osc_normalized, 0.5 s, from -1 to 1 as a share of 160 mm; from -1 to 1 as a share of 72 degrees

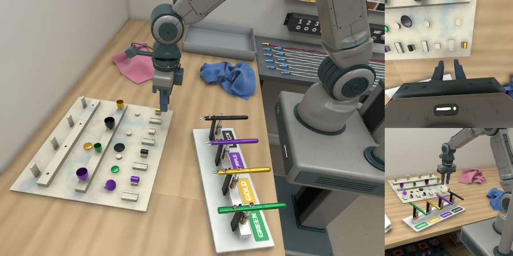R 549 117 896, 0 1 -100, 5 -100 -1, 25. Base. Camera 441 654 1341, 3 -72 -70, -99 -13 9

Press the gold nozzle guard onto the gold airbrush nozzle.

[0.165, -0.281, -0.146, 0.001, 0.002, -0.022, 0.55, 0.000, 0.000, 0.000]
